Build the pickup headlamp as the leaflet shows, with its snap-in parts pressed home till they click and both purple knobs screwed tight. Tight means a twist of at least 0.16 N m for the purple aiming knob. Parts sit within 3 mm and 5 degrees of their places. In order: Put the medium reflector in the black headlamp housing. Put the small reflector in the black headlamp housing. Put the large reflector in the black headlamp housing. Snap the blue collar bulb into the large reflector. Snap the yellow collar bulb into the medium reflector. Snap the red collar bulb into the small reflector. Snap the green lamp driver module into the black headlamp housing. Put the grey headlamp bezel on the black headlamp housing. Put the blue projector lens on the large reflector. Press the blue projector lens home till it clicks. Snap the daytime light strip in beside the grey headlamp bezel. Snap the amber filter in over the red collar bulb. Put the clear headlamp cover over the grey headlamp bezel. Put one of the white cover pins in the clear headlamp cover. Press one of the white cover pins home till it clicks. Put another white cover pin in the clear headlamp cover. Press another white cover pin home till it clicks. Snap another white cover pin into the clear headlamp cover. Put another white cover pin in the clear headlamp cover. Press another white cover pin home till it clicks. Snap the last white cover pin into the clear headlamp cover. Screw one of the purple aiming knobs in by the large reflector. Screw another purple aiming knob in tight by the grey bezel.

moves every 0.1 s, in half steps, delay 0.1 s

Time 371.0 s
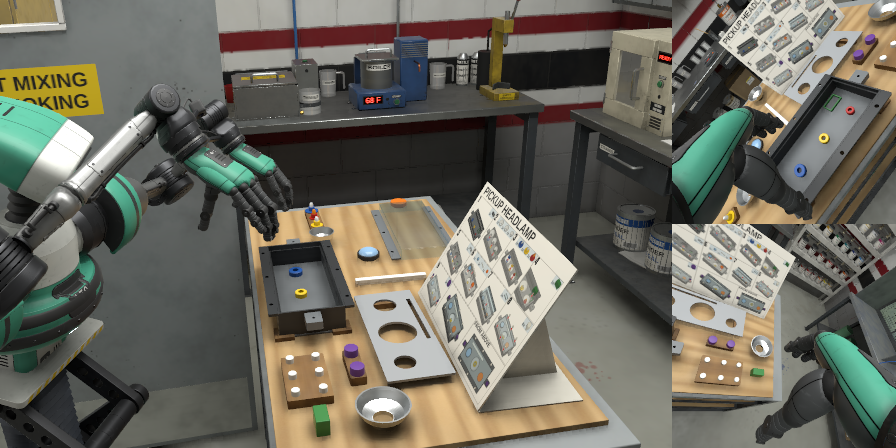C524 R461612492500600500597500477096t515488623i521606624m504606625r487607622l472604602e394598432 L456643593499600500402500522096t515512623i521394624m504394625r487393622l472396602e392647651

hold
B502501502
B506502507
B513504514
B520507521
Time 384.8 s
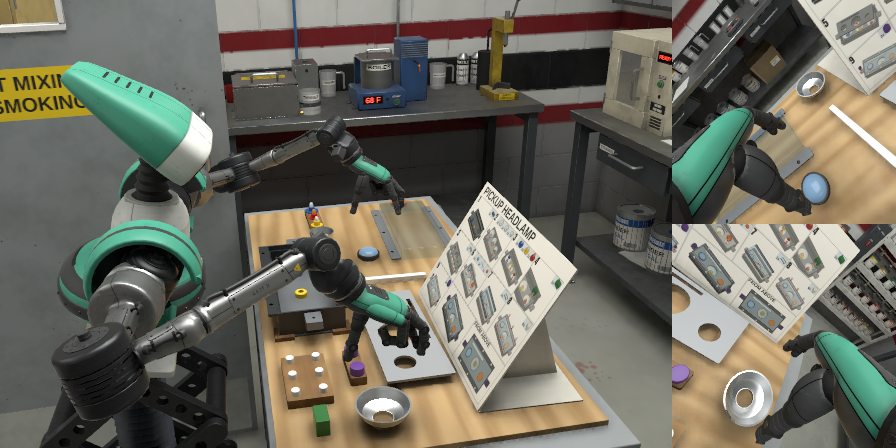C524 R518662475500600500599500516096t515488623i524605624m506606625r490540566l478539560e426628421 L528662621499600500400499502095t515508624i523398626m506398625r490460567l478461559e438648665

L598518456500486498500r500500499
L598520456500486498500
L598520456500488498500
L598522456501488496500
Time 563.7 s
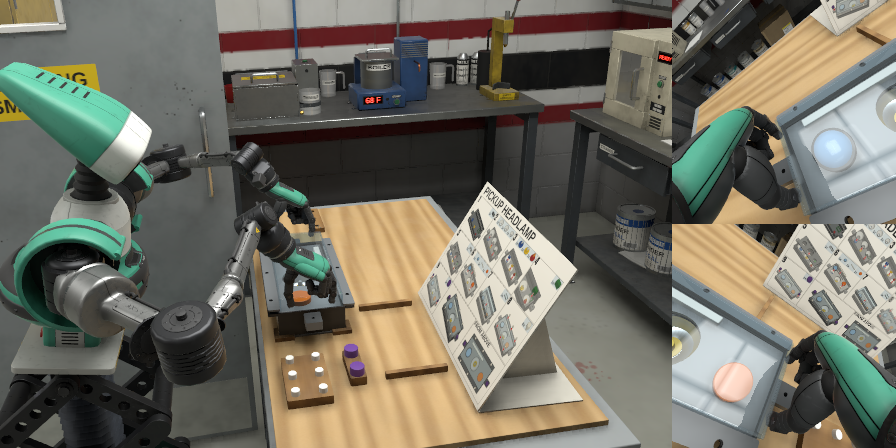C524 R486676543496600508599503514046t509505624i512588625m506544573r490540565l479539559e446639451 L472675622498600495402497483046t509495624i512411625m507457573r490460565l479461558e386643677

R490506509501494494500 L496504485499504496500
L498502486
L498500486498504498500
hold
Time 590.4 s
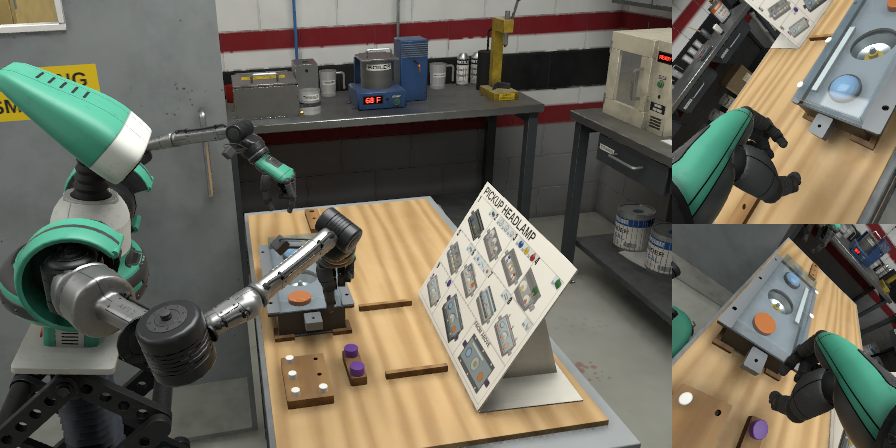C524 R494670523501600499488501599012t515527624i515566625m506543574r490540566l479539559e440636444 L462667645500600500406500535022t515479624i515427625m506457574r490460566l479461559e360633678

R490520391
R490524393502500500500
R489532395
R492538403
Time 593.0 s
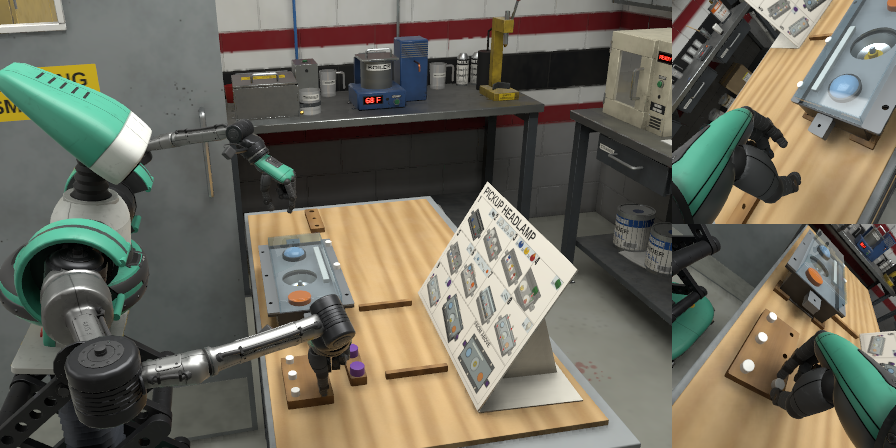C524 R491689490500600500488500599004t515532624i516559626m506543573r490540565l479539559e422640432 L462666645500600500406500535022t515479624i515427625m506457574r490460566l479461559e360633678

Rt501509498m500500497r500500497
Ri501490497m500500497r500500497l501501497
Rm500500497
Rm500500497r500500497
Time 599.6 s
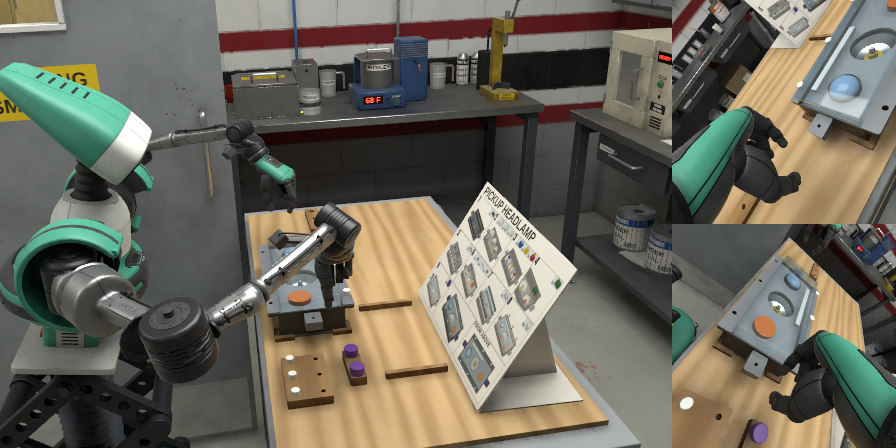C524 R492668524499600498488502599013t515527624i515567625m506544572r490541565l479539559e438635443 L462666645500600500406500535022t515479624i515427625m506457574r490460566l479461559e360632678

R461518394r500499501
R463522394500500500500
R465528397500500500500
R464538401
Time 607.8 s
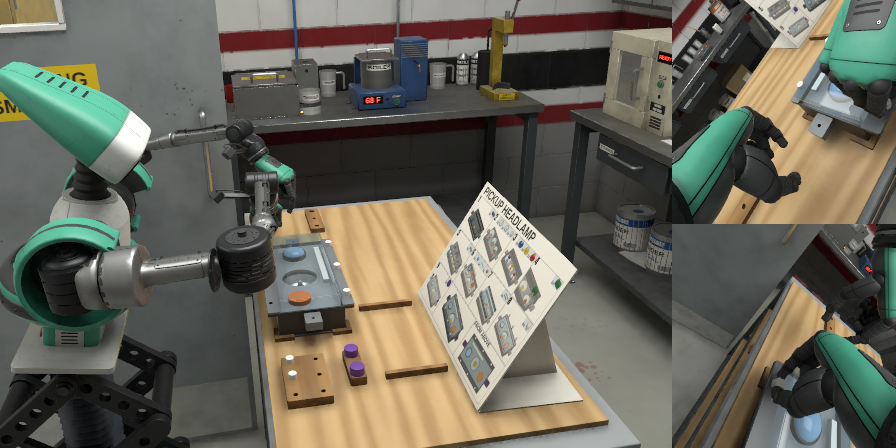C524 R454676610502600500487501599002t515535624i516559625m507545562r490543556l478542551e461631503 L462666645500600500406500535022t515479624i515427625m506457574r490460566l479461559e360632678

R500518500
R500518500
R500518498
hold
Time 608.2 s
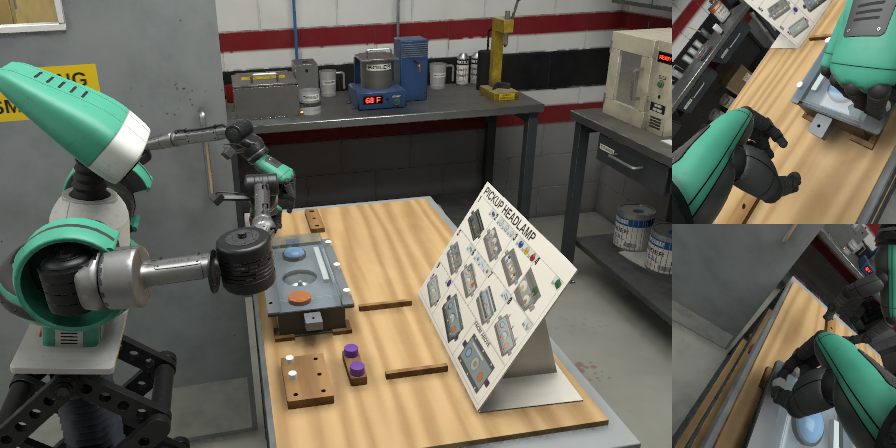C524 R454678610502600500487500599002t515535624i516559625m507545562r490543556l478542551e461632503 L462666645500600500406500535022t515479624i515427625m506457574r490460566l479461559e360632678

hold
hold
R502506498t502510497i502490497
R502500500t500503499i500496499
Rt500499500i500501500
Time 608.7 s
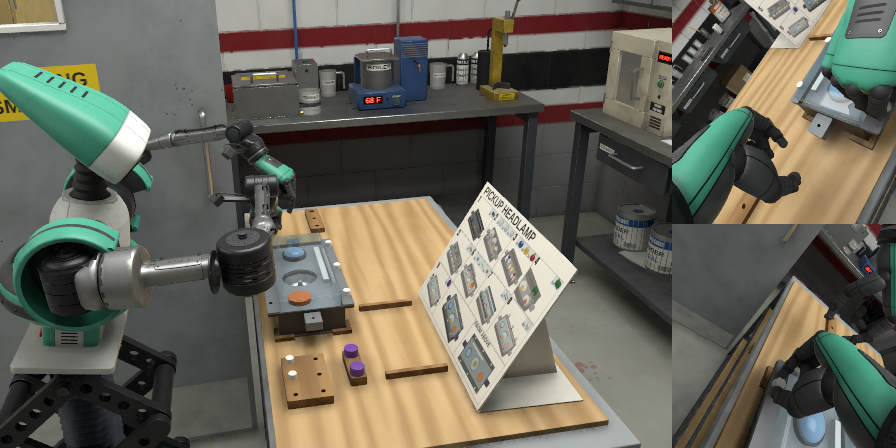C524 R454678610502600500487500599003t515534624i516559625m507545562r490543556l478542551e461632503 L462666645500600500406500535022t515479624i515427625m506457574r490460566l479461559e360632678

R500498500t500499500
R500492498t500499500i500502500
R501482496t500498500i500502500e500486500
R503462484t500496500i500503500e500478488
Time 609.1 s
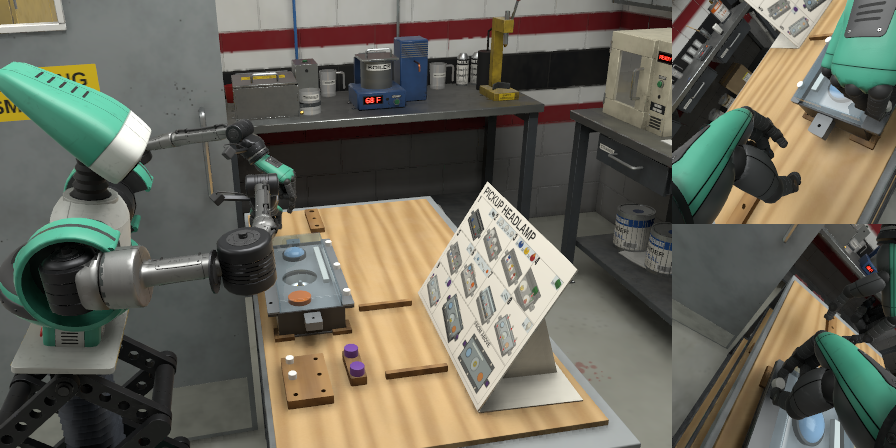C524 R454677610502600499487501599006t515532624i516561625m507545562r490543556l478542551e461632503 L462666645500600500406500535022t515479624i515427625m506457574r490460566l479461559e360632678

R506448466t500497500i500504500m500500501e499474469
R513450433t500498500m500500502r500499502l500500503
R520468404t500498500i499502500m500499507r500498506l500499504
R525484387r500498504l501497504
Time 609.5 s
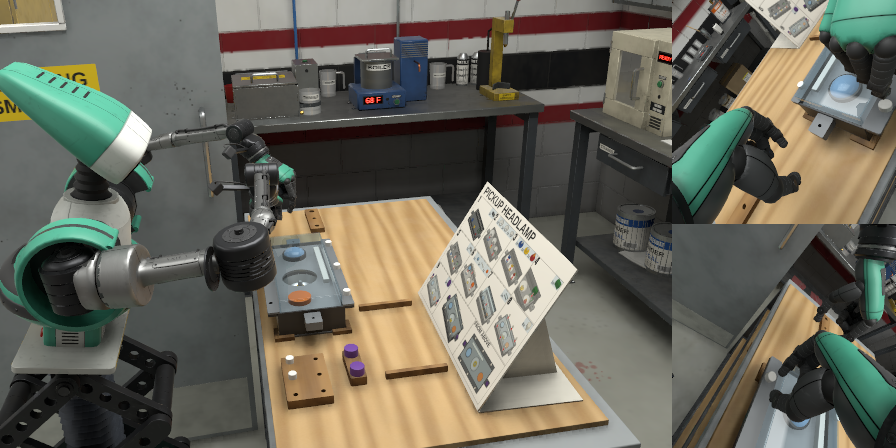C524 R456668601502600500487501599011t515529624i516565625m507545564r490543557l478542552e461628491 L462666645500600500406501535022t515479624i515427625m506457574r490460566l479461559e360632678

R526490383m500499504r500498506l501498505e482510391
R526494383m500498504r500499505l500500503e473508394
R526496383m500499504l500500503e465510395
R524498382e456514397
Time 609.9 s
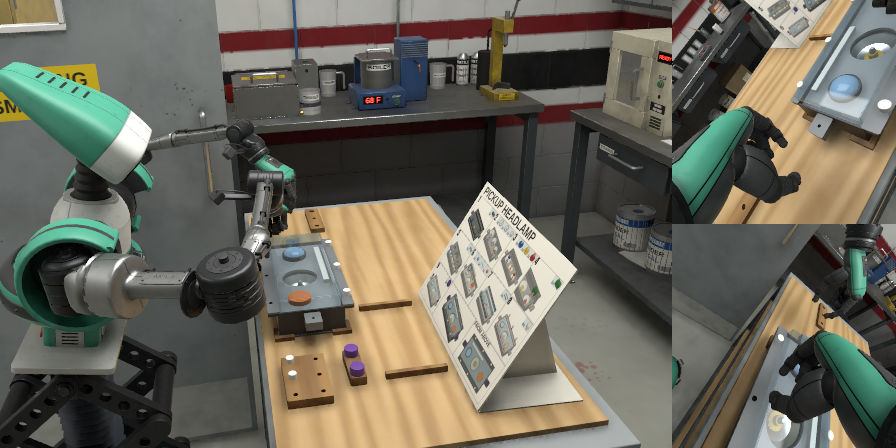C524 R461666578502600500487500599011t515528624i515566625m507543570r490540564l478540558e456630469 L462667645500600500406500535022t515479624i515427625m506457574r490460566l479461559e360633678

R524500382r500500501e450516402
R526500383m499501502r500500501l501500501e444514409
R526506383e441514419
R526506383e434512422
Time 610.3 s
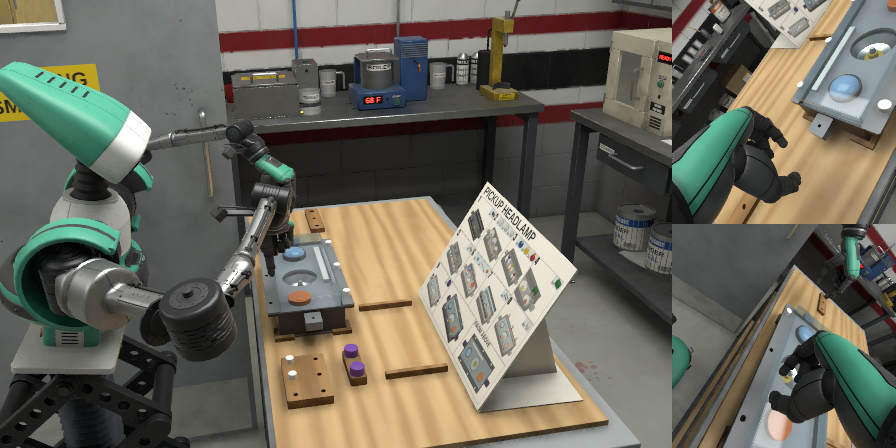C524 R466666554501600500487500599012t515528624i515566625m506543573r490540566l479539559e445633450 L462667645500600500406500535022t515479624i515427625m506457574r490460566l479461559e360633678

R526506383
R526510383
R526514383
R526520383
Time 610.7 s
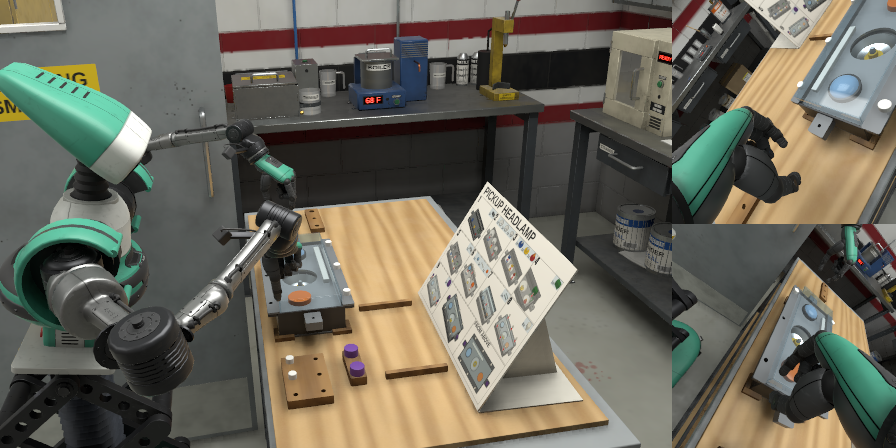C524 R470667531501600500487500599012t515528624i515566625m506543574r490540566l479539559e430635437 L462666645500600500406501535022t515479624i515427625m506457574r490460566l479461559e360633678

R526526385
R525540391
R523552402
R516562430
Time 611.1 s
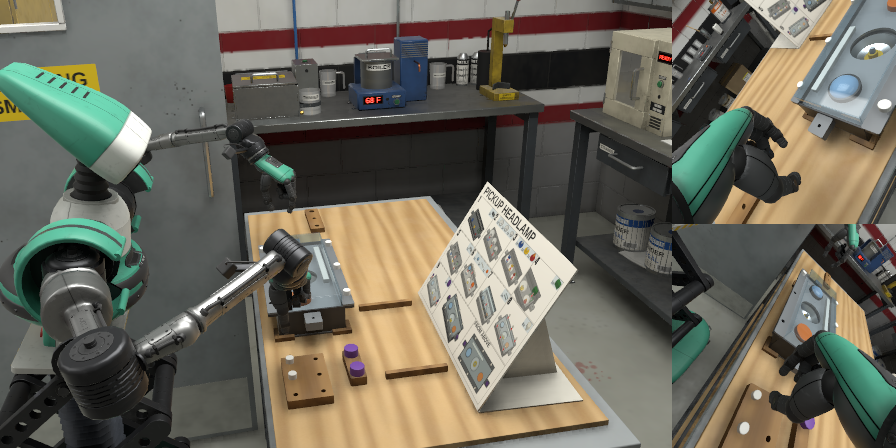C524 R475674508500600501487499599012t515528624i515566625m506543574r490540566l479539559e418637430 L462666645500600500406500535022t515479624i515427625m506457574r490460566l479461559e360633678

R509564459
R505552483498502500500
R501536494
R500526500
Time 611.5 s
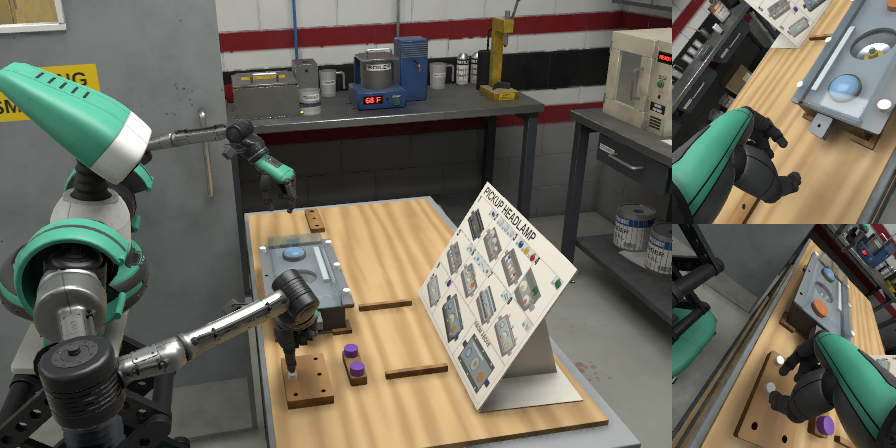C524 R477685500500600500488500599012t515528624i515566625m506543574r490540566l479539560e415638429 L462667645500600500406500535022t515479624i515427625m506457574r490460566l479461559e360633678

R500522500
R500516500
R500508500
hold
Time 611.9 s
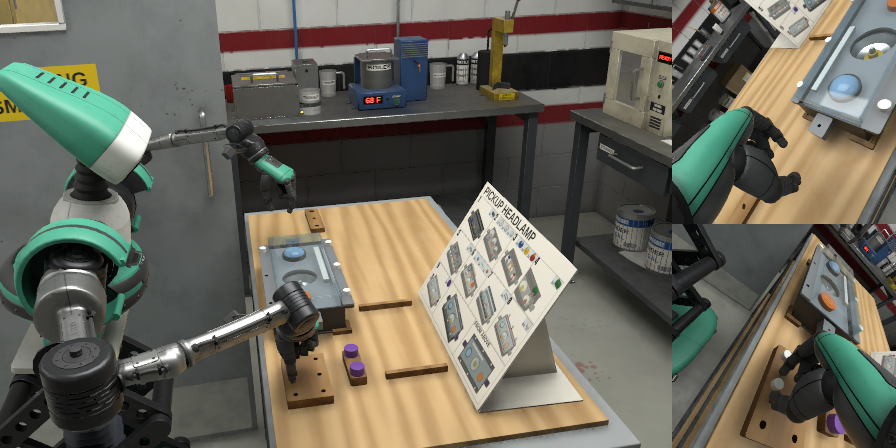C524 R477689500500600500488500599012t515528624i515566625m506543574r490540566l479539560e415638429 L462666645500600500406500535022t515479624i515427625m506457574r490460566l479461559e360633678

R500500500
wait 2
Rt500503501i501495500
hold
Rt500504500i500495500
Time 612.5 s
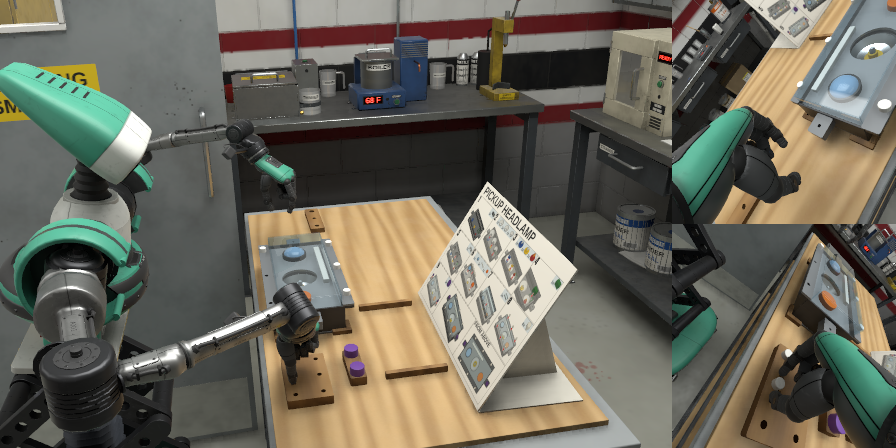C524 R477689500500600500488500599009t515529625i516563626m506543574r490540566l479539560e415638429 L462666645500600500406500535022t515479624i515427625m506457574r490460566l479461559e360633678

Rt500505500i500495500
Rt500505500i500495500
Rt500504500
Rt500503499i501496499
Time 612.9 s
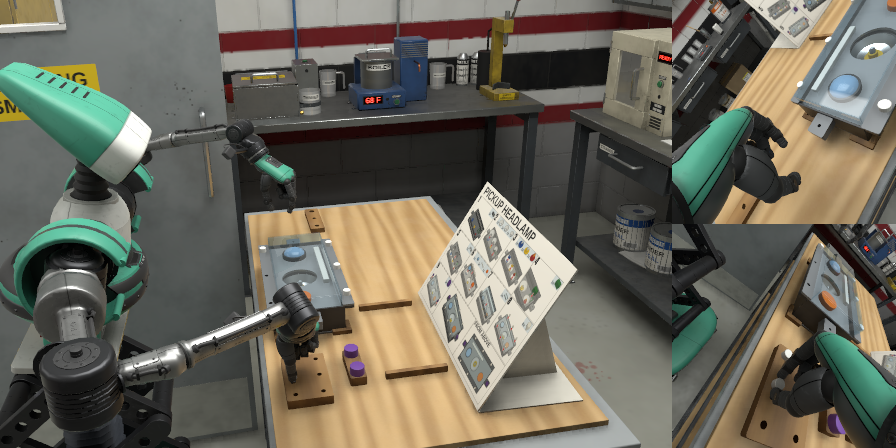C524 R477689500500600500488500599004t515533625i515560626m506543574r490540566l479539560e415638429 L462666645500600500406500535022t515479624i515427625m506457574r490460566l479461559e360633678

Rt500507497i501492497m500500498r500500498l500500498
Rt501508497i502490496m500500497r500500497
Rt501510497i502490497l500500497
Rm500500497r500500497
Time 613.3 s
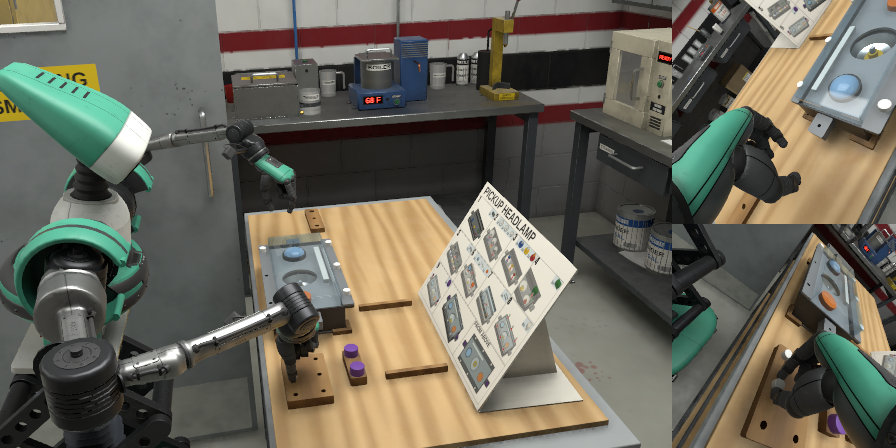C524 R477689500500600500488500599003t515533624i516559625m506544572r490540564l479540557e415638429 L462667645500600500406500535022t515479624i515427625m506457574r490460566l479461559e360633678

Ri501491497m500500497r500500497l501500498
Rm500500497l501501498
Ri501490497m500500497r500500497l501501498
hold
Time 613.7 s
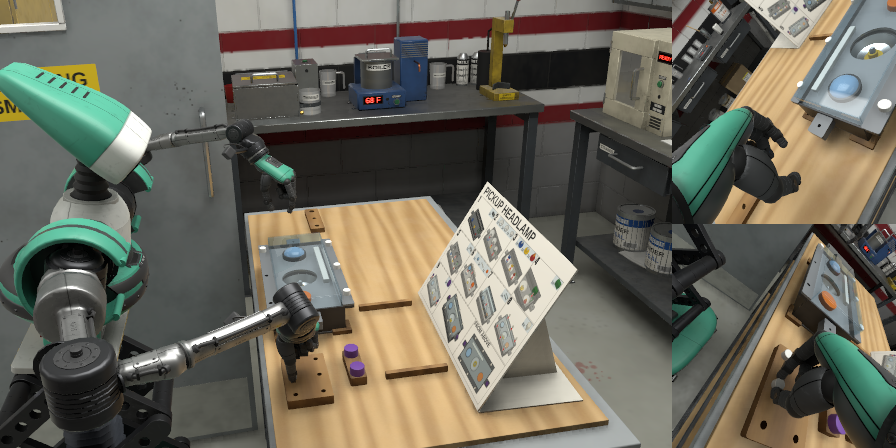C524 R477689500500600500488500599003t515533624i516559626m506544568r490540561l479540555e415638429 L462666645500600500406500535022t515479624i515427625m506457574r490460566l479461559e360633678

R500498500m500500497r500501497l500500498
R500490500
R498478500m500500497r500501498l500500498
R498468500
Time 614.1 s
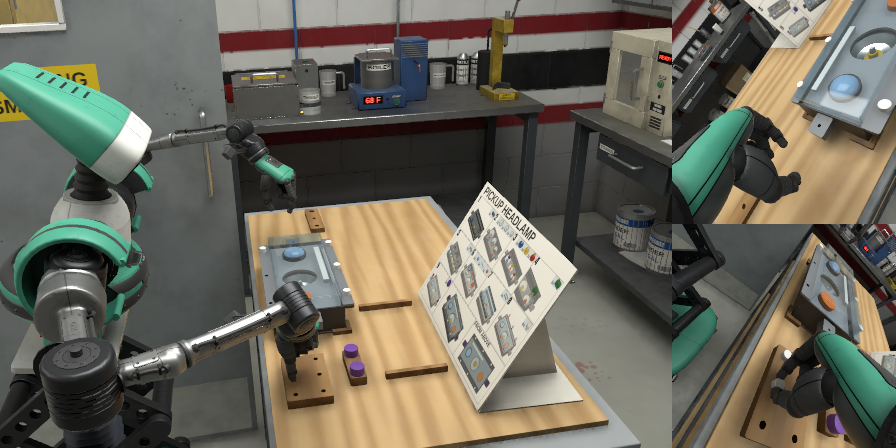C524 R477688500500600500488500599003t515533624i516559626m506544565r491541558l479540553e415638429 L462667645500600500406500535022t515479624i515427625m506457574r490460566l479461559e360633678

R498462502m500501498r499501498l500501498
R496448510
R494434525
R487434553m500500499r500502499l500501500e530490513
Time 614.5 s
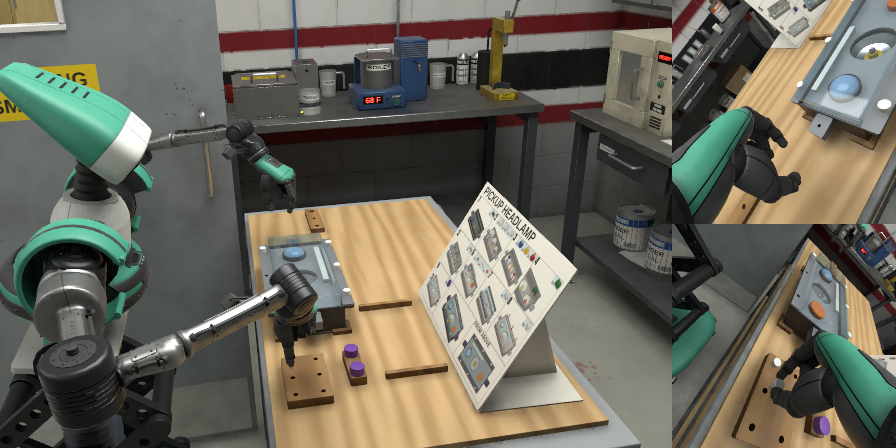C524 R476679501500600500488500599003t515533624i516559626m506545564r490542556l478541551e416637429 L462666645500600500406500535022t515479624i515427625m506457574r490460566l479461559e360633678

R480444580e541488519
R478458596e552490527
R475468601e559492534
R474476605502498502500e561494537
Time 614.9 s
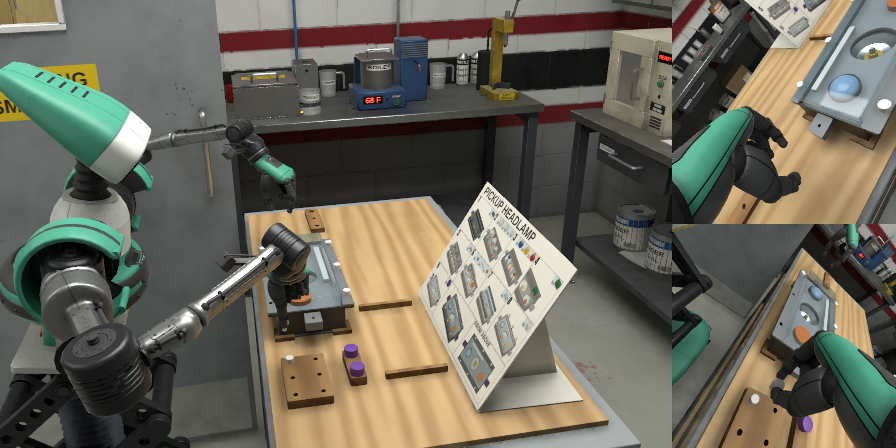C524 R472668520500600499488501599003t515533624i516559626m506545563r490543556l478542551e426635434 L462667645500600500406500535022t515479624i515427625m506457574r490460566l479461559e360632678

R474480605
R474484605502500500500
R474484605
R474488605
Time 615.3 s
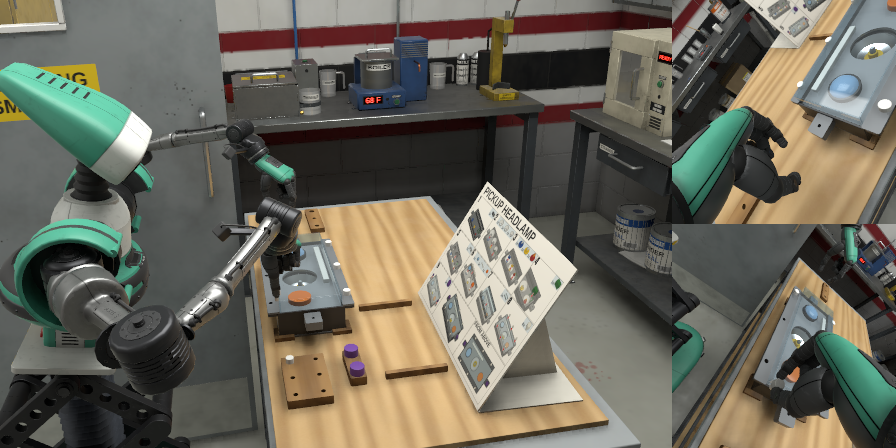C524 R467664542500600499487501599003t515533624i516559626m506545563r490543556l478542551e439634444 L462666645500600500406500535022t515479624i515427625m506457574r490460566l479461559e360633678

R474492607t502509498e559484569
R476496607e556484574
R476500606502500500500e551484580
R474512603e547492583
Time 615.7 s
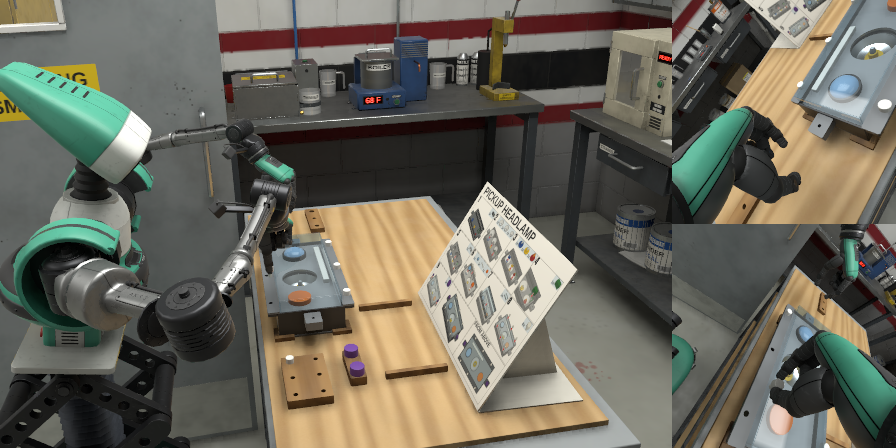C524 R462664563500600499487501599004t516533625i516558626m506545563r490543556l478542551e451631459 L462667645500600500406500535022t515479624i515427625m506457574r490460566l479461559e360633678

R477520598e538494577
R484536572
R491542543
R495532517
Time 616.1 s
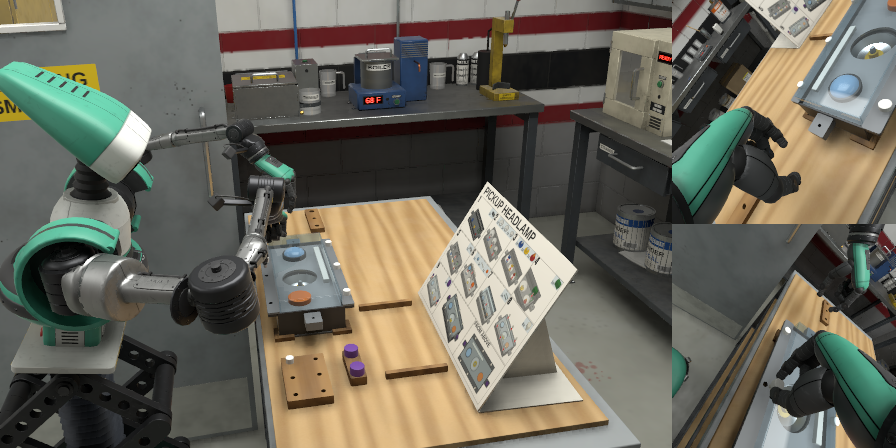C524 R459670579500600499487501599004t516533625i516558626m506545563r490543556l478542551e457631472 L462667645500600500406500535022t515479624i515427625m506457574r490460566l479461559e360632678

hold
hold
R500500498
hold
R502502500500500498500
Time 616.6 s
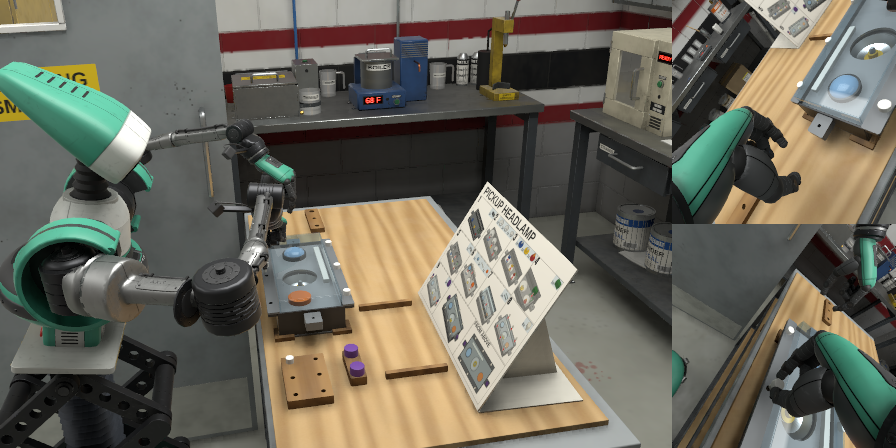C524 R458672579500600500488500599004t516533625i516558626m506545563r490543556l478542551e457632472 L462667645500600500406500535022t515479624i515427625m506457574r490460566l479461559e360632678

R502506500499500496500
R500510500
R500512500498500498500
R500512500
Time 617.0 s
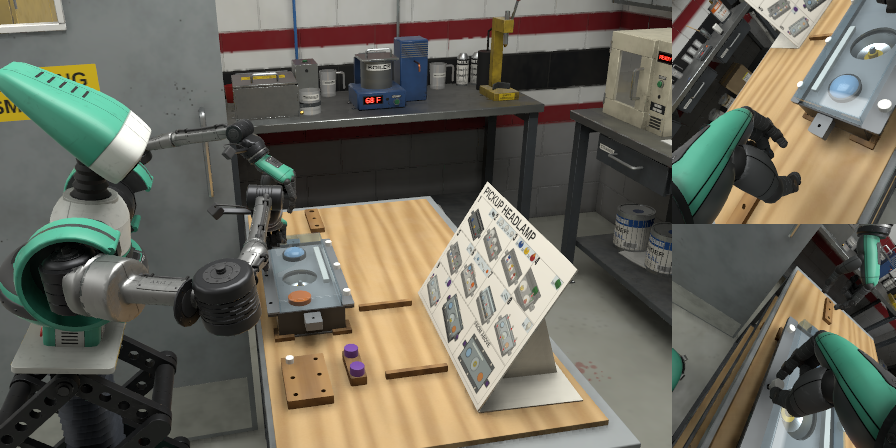C524 R459674579502600499488501599004t516533625i516558626m506545563r490543556l478542551e457632473 L462666645500600500406500535022t515479624i515427625m506457574r490460566l479461559e360632678

R500512500
R500510500
hold
hold
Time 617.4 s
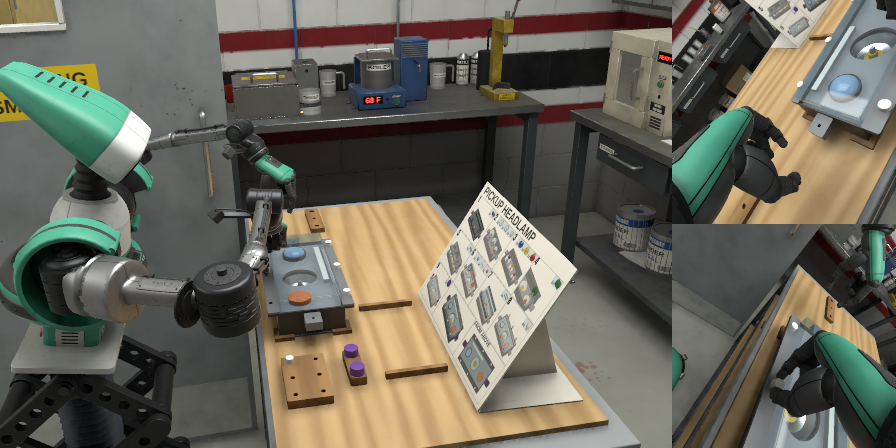C524 R459675579502600499488501599003t516533625i516558626m506545563r490543556l478542551e458633473 L462666645500600500406500535022t515479624i515427625m506457574r490460566l479461559e360632678

hold
R500508500t502514495i502487495
R500512500t502516495i502485495
R500516500
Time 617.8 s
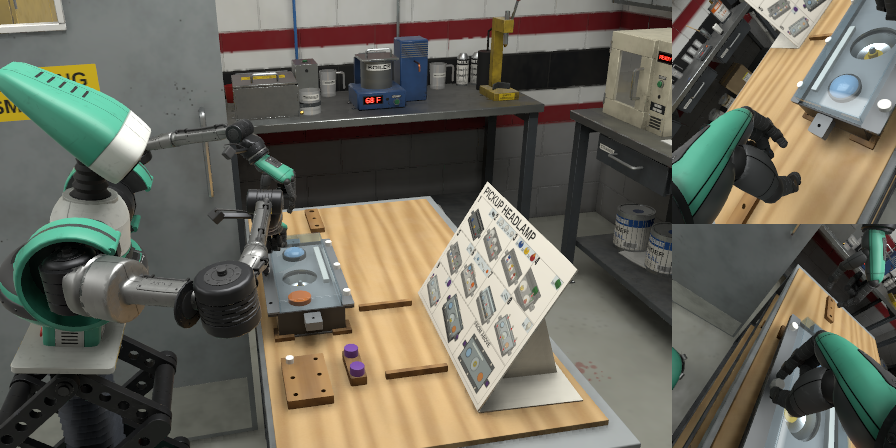C524 R459676580502600499488501599003t516534624i516558626m506545563r490543556l478542551e458633473 L462666645500600500406500535022t515479624i515427625m506457574r490460566l479461559e360632678

R500516498i502485494
R500516498
R500518498
hold
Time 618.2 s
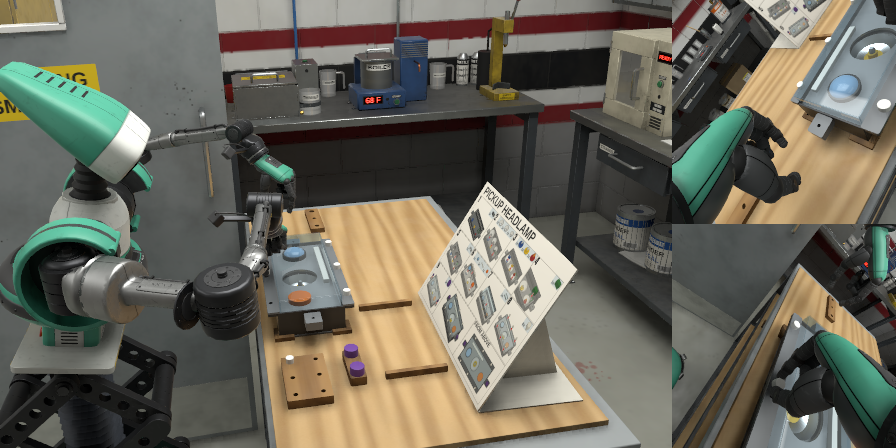C524 R459677580502600500488501599003t516534624i516558625m506545563r490543556l478542551e457634472 L462666645501600500406501535022t515479624i515427625m506457574r490460566l479461559e360632678

hold
hold
R500506498t500508498i501492498
R500498498t499500500i500499500
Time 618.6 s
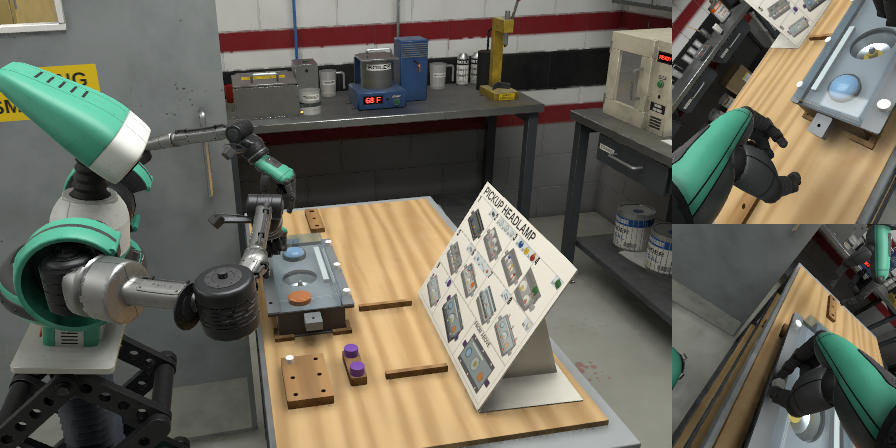C524 R459678580502600499488501599003t516534624i516558625m506545563r490543556l478542551e458634472 L462667645500600500406500535022t515479624i515427625m506457574r490460566l479461559e360632678

R500496500t500499500i500501500
R500494500t500498500i500501500
R500486500t500498500i500502500
R500476498t500498500
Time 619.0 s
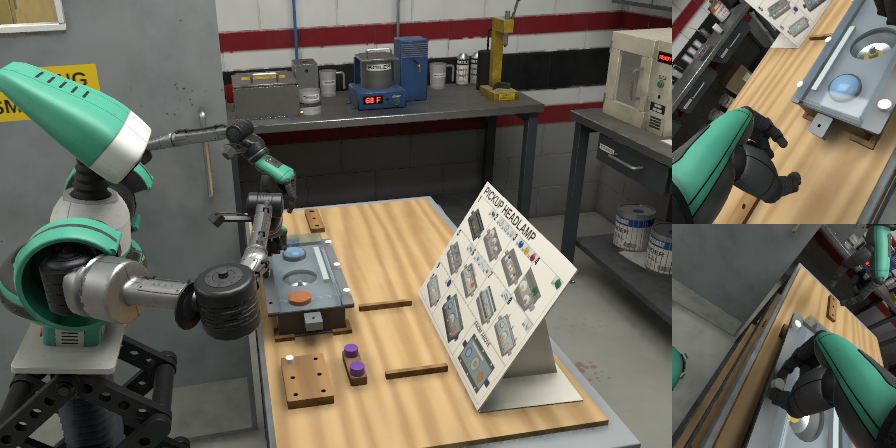C524 R459676579502600499488501599006t516531625i516561626m506545563r490543556l478542551e458634473 L462666645500600500406500535022t515479624i515427625m506457574r490460566l479461559e360632678

R501474496t500497500i499503499
R502478490i500504500m500499505r500498504l501498503
R506486479t499498500m500499504l500499503e493490481
R507496471i500502500m500499508r500498507l500499504
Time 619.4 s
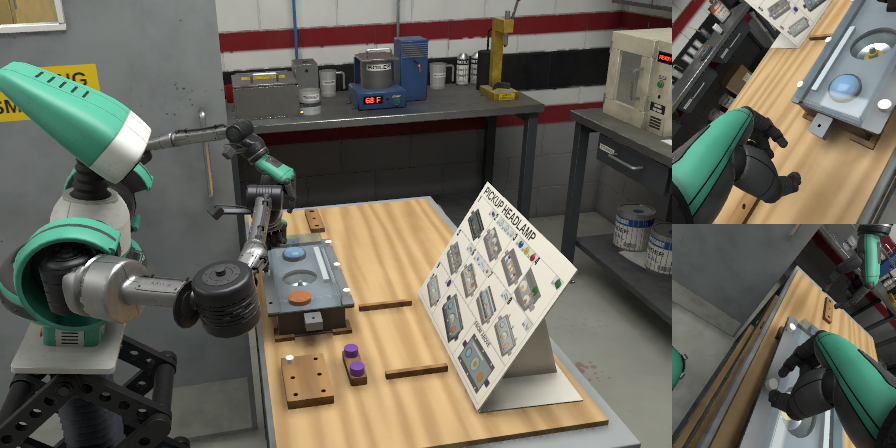C524 R459672577502600499488501599011t516529625i516565626m506544566r490542558l478541553e457632471 L462667645500600500406500535022t515479624i515427625m506457574r490460566l479461559e360632678

R506504477l500499502
R502510490r500500503l501497504
R500514500m500500502r500500502l501499504
R502518502m500500502r500500502
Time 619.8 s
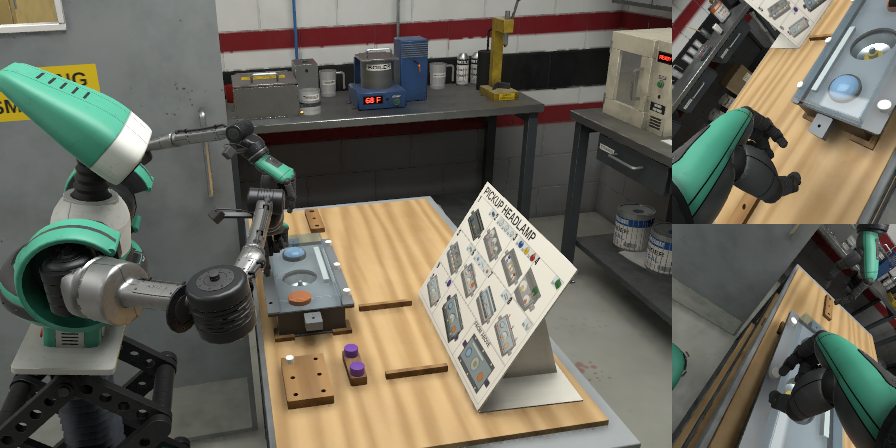C524 R460674575502600499488501599011t515528625i515566625m506543571r490541563l479539557e456633468 L462666645500600500406500535022t515479624i515427625m506457574r490460566l479461559e360633678

R504518501m500500502r500500502l500500502
R502518498m500500502r500500502l500500501
R502518498r500499501
R502516498
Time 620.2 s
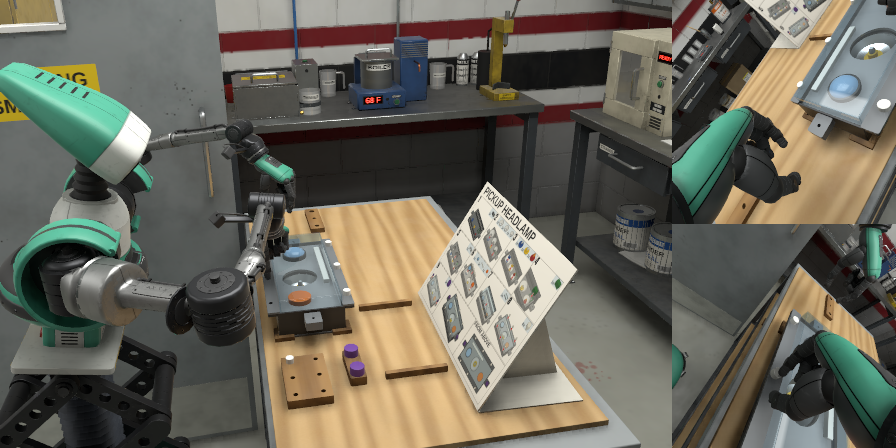C524 R460675575502600500487500599010t515528625i516564625m506543574r490541566l479539559e456634468 L462666645501600500406501535022t515479624i515427625m506457574r490460566l479461559e360633678

Ri499501501m500501501
R503516496i499502501
hold
Ri499503501
hold
R503500496t500499500i499505502
R503472494
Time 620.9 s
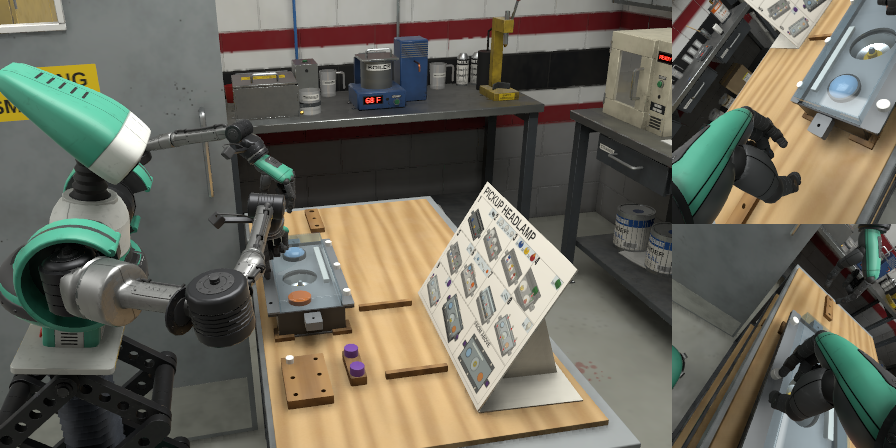C524 R460675575502600501487500599011t515528625i515564625m506544574r490540566l479539559e456634468 L462666645501600500406501535022t515479624i515427625m506457574r490460566l479461559e360633678

R508450479
R513438449i500500499e480476462
R518454420i501498499e466484437
R521476400
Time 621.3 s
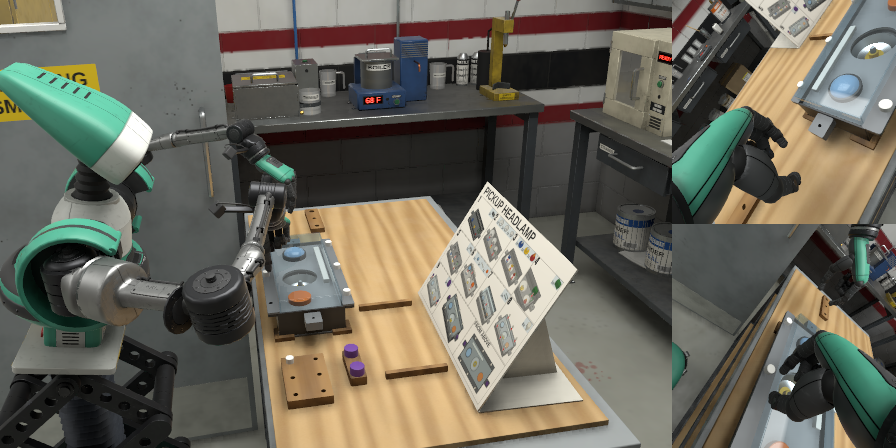C524 R462666568502600499488501599013t515527625i515568626m506544575r490540566l479539559e452630461 L462666645500600500406500535022t515479624i515427625m506457574r490460566l479461559e360632678

R524498394
R526510393
R526516395500500502500
R526520395
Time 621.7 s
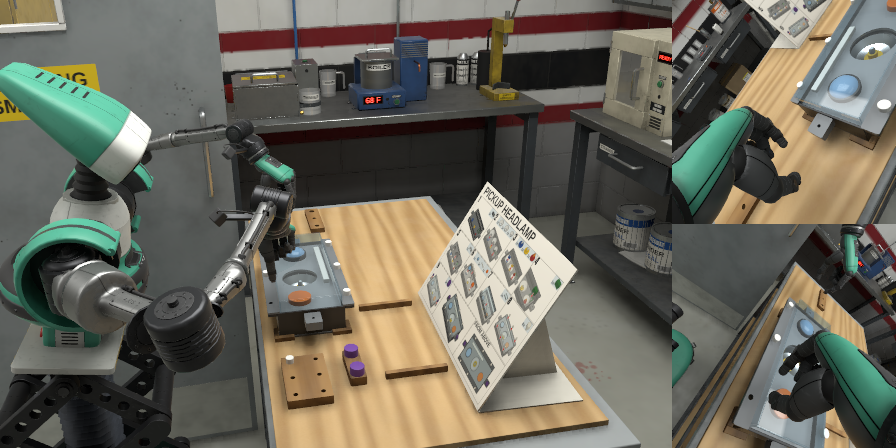C524 R467665547502600500488500599013t515527625i516567626m506544575r490540566l479539559e441634445 L462667645500600500406500535022t515479624i515427625m506457574r490460566l479461559e360633678

R524526396e435506442
R524532396
R525538403
R524548409
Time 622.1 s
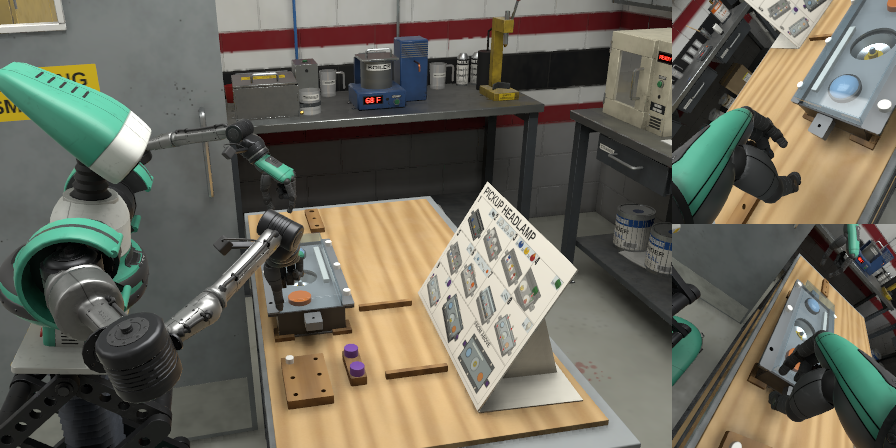C524 R471671526501600500488500599013t515527625i516567626m506544575r490540566l479539559e428636435 L462666645500600500406501535022t515479624i515427625m506457574r490460566l479461559e360632678

R519556426498500502500
R513558449
R506552475
R504542490
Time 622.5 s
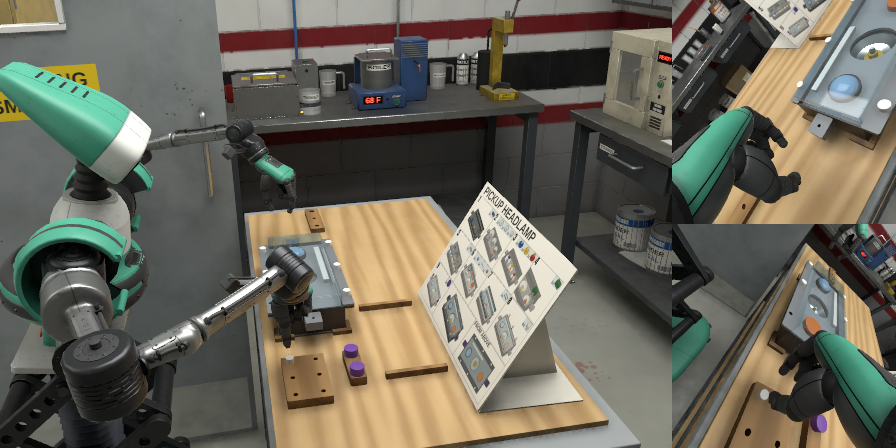C524 R475682513500600500488500599013t515527625i516567626m506544575r490540566l479539559e421638431 L462666645500600500406500535022t515479624i515427625m506457574r490460566l479461559e360632678

R500530498500500500500
R500524500
R500518500
R500512502
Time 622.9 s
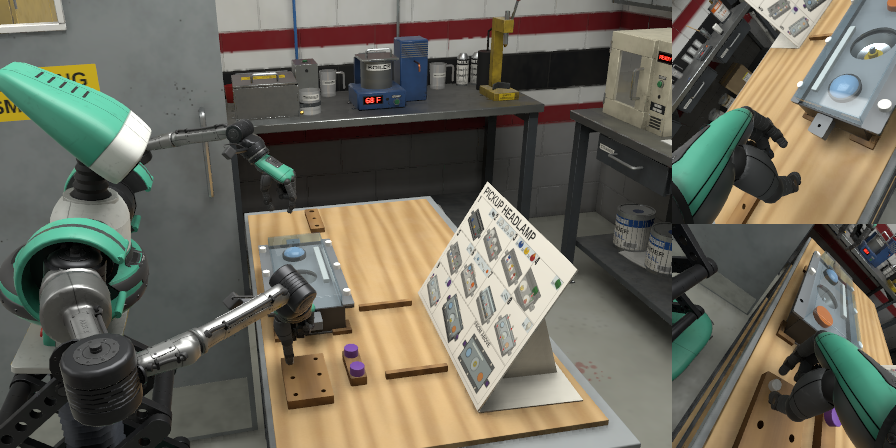C524 R475688512500600500488500599013t515527625i516567626m506544575r490540566l479539559e421639431 L462666645500600500406500535022t515479624i515427625m506457574r490460566l479461559e360632678

R500506502
hold
hold
hold
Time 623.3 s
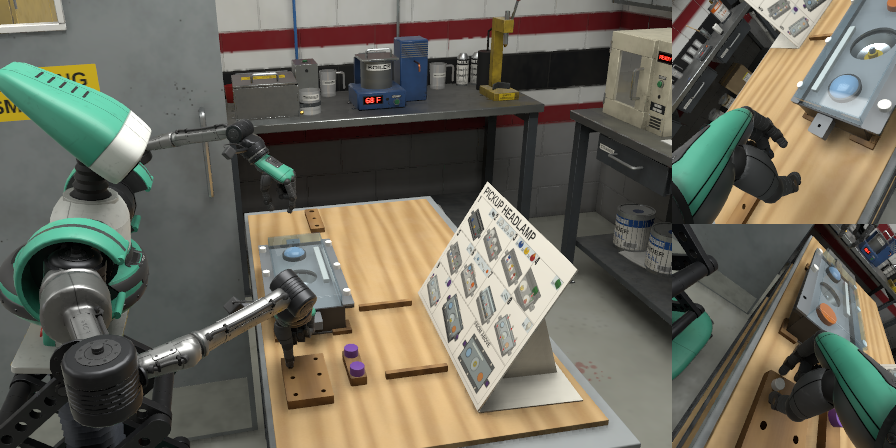C524 R475690513500600500487500599013t515527625i516567626m506544575r490540566l479539559e421639431 L462666645500600500406500535022t515479624i515427625m506457574r490460566l479461559e360632678

Rt500505500i500494500
hold
Rt500505500i500494500
Rt500505500i501493500
Rt500505500i501493500
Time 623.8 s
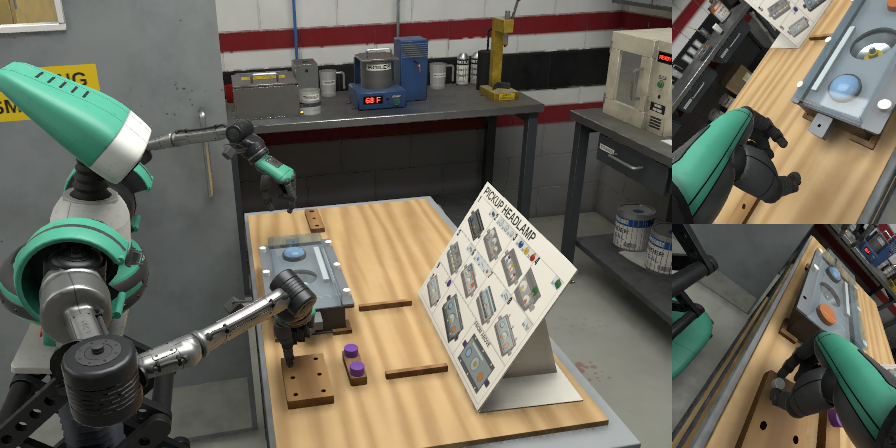C524 R475689513500600500487500599005t515532625i516561626m506544575r490540566l479539559e421639431 L462666645500600500406500535022t515479624i515427625m506457574r490460566l479461559e360632678

Rt500502499i500496499
Rt500506498i501493497m500500498r500500499l500500499
Rt501509497i502491496m500500497r500500497l501500497
Rt501510497m500500497
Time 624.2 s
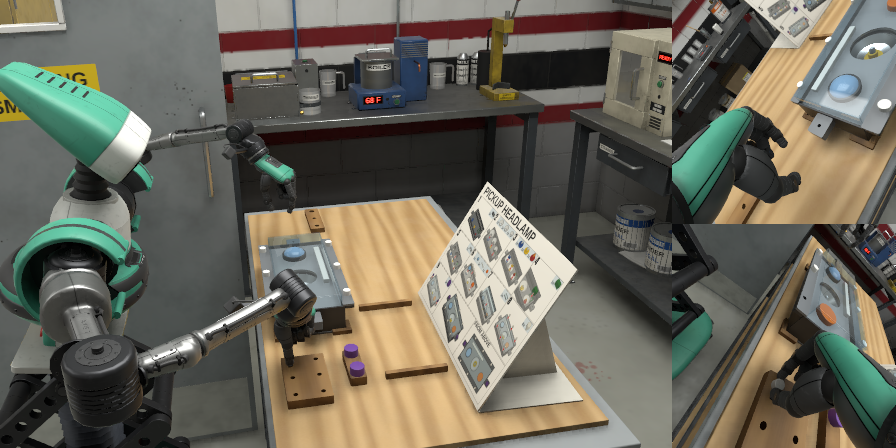C524 R475689513500600500487500599004t515532625i516558626m506544573r490540565l479539558e421639431 L462667645500600500406500535022t515479624i515427625m506457574r490460566l479461559e360632678

Rt501511497i501491497m500500497r500500497
Rm500500497r500500497l501500497
Rt501510497m500500497
Rm500500497r500500497
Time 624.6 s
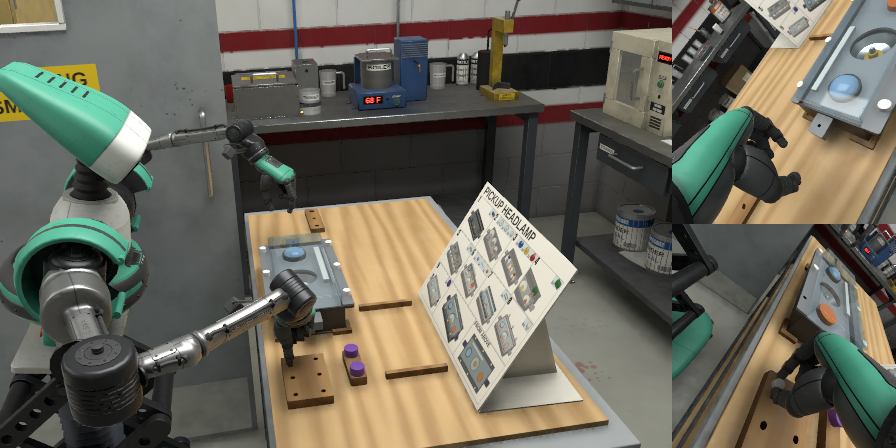C524 R475689513500600500488500599003t515533624i516559626m506544570r490540561l479539555e421639431 L462666645500600500406500535022t515479624i515427625m506457574r490460566l479461559e360632678

R500498500m500500497r500500497l500500498
R498488500
R498478500m500500497r500501498l500501498
R500468500
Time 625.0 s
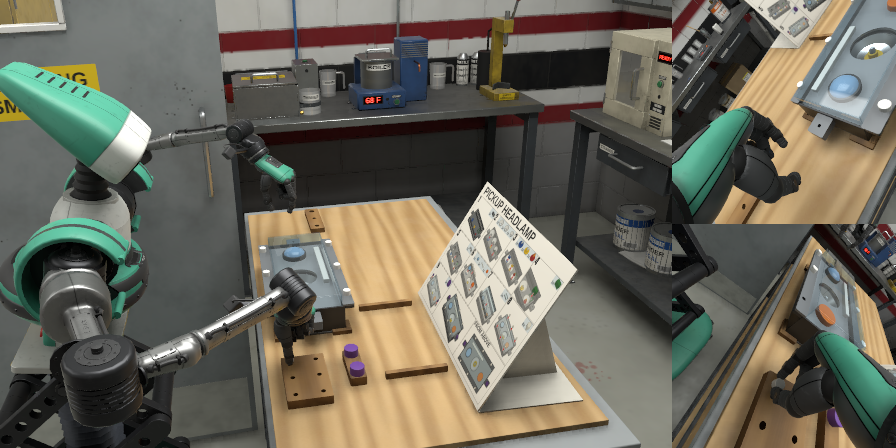C524 R475687513500600500488500599003t515533624i516559626m507544566r491540558l479539553e421639431 L462666645500600500406500535022t515479624i515427625m506457574r490460566l479461559e360632678

R500462502
R496446512m500500497r499501499l500501499
R489434527
R480430556
